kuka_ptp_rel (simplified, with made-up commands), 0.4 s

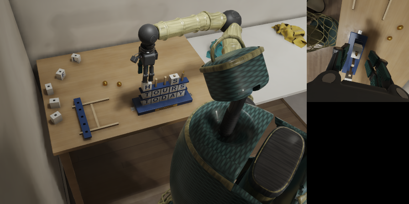R joints 112 58 89 129 -70 -96 14, 537 -204 236, 1 1 -100, 84 -53 0, 56. Torso joints 588. Base. Camera -58 623 1178, 36 -56 -75, -80 -60 6

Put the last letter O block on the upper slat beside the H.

PTP_REL {A1 -2.24, A2 -8.99, A3 -1.96, A4 -8.23, A5 -3.01, A6 2.44, A7 1.33}
